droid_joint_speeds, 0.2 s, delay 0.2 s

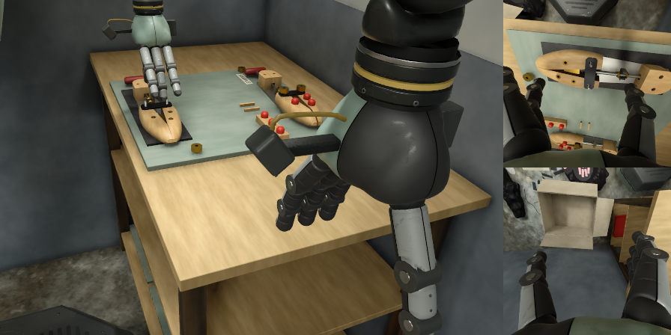R joints 5 120 -21 106 -67 25 15, 375 -571 220, 0 0 -100, 0 100 0, 126, tips 0 -75 145, 23 74 147, 0 74 147, -23 74 147. L joints 103 40 -111 134 -68 -3 91, 382 142 100, 0 -10 -99, 0 99 -10, 126, tips 0 70 146, 23 -102 129, 0 -74 147, -23 -100 132. Torso joints 747. Base. Camera 181 -767 467, 38 76 -53, 91 -41 6

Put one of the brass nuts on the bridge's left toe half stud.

[0.01, 0.00, 0.00, 0.00, 0.00, 0.00, 0.00, 0.00, 0.000, 0.000, 0.000, 0.000, 0.000, 0.000, 0.000, 0.000, 0.000, 0.000, 0.000, 0.000, 0.27, 0.03, 0.00, 0.00, -0.04, 0.28, 0.17, 0.04, 0.000, -0.037, 0.003, 0.000, 0.000, 0.000, 0.000, 0.024, 0.000, 0.000, 0.002, 0.006, -0.002, 0.000, 0.000, 0.00]
